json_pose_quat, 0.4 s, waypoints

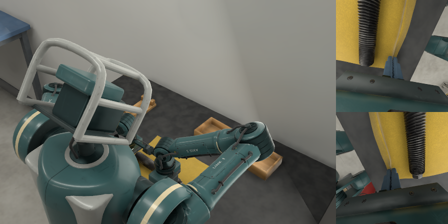R 298 -12 22, -1 1 -100, 100 -3 -1, 2. L 305 164 23, -1 1 -100, -100 4 1, 2. Base. Camera -323 -525 1050, 60 48 -64, 63 -78 1
{"right": {"position": [0.298, -0.012, 0.022], "rotation": [0.009, -0.718, -0.696, 0.001], "gripper": 0.002}, "left": {"position": [0.305, 0.164, 0.023], "rotation": [0.000, -0.694, 0.720, 0.007], "gripper": 0.002}, "base": [0.000, 0.000, 0.000]}

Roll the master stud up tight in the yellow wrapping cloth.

{"right": {"position": [0.341, -0.012, 0.061], "rotation": [0.008, -0.718, -0.696, 0.000], "gripper": 0.000}, "left": {"position": [0.348, 0.161, 0.062], "rotation": [0.000, -0.695, 0.719, 0.007], "gripper": 0.000}}
